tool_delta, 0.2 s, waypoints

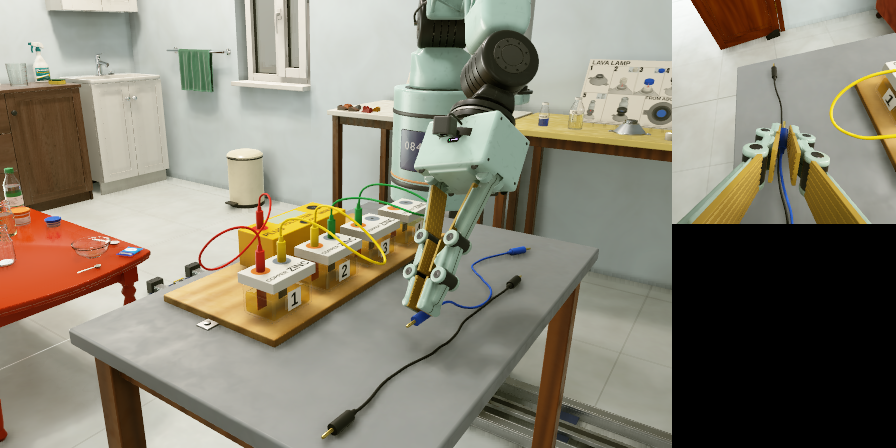R 113 315 645, -34 77 -54, -62 24 74, 11. Camera 388, 0 32 95, 100 0 0

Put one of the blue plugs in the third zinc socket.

R464505461501487516489
